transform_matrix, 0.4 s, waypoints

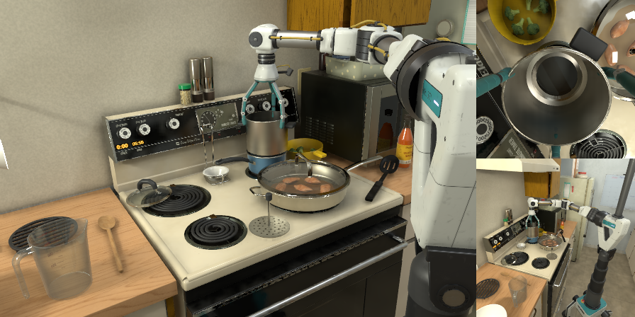R 422 -755 196, 1 0 -100, 18 98 0, 142, tips 0 -76 200, 67 39 200, -67 39 200. Base. Camera 201 616 601, 22 -90 -37, -97 -22 -4
matrix: -0.984 0.176 0.013 0.422 0.176 0.984 0.000 -0.755 -0.013 0.002 -1.000 0.196; gripper: 0.142; thumb: 0.000 -0.076 0.200; index: 0.067 0.039 0.200; middle: -0.067 0.039 0.200
base: 0.000 0.000 0.000

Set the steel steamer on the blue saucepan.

matrix: -0.984 0.177 0.014 0.421 0.177 0.984 0.000 -0.755 -0.014 0.002 -1.000 0.189; gripper: 0.127; thumb: 0.000 -0.052 0.202; index: 0.033 0.019 0.202; middle: -0.033 0.019 0.202
